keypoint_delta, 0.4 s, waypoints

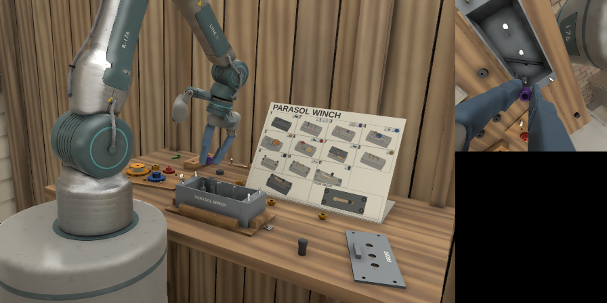R -50 328 1080, -24 97 -4, -95 -24 -18, 18. Base. Camera 465, 1 27 96, 100 -4 0

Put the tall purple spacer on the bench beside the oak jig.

R506564566509500510516506533 B500500500
